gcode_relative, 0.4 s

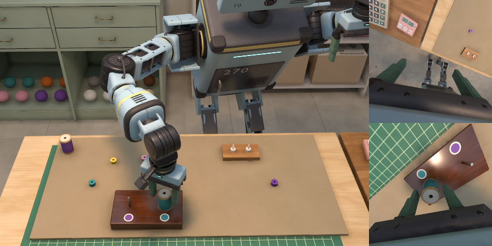R 604 -397 89, -1 -1 -100, -57 -82 1, 56. L 422 181 360, 0 0 -100, 0 -100 0, 110. Base. Camera 1319 -475 996, -73 14 -67, 19 98 0

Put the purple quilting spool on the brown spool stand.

T1 G91 G1 X-3.6 Y-3.8 Z30.6 A0.4 B-0.1 C-1.0 S55.9
